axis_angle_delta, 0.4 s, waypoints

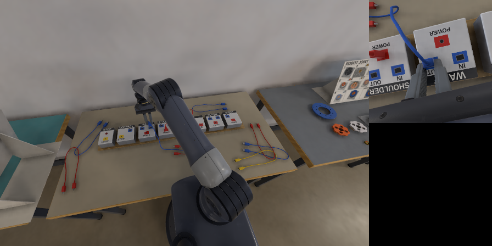R 535 267 95, -45 -3 -89, -6 100 0, 15. Base. Head -10 54. Camera 14 142 770, 58 -10 -81, -18 -98 0

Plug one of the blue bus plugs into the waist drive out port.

position: 0.0 0.0 -0.9; rotation: -0.71 0.70 0.00 0.1; gripper: 0.0
base: 0.0 0.0 0.0
head: 0.1 0.0
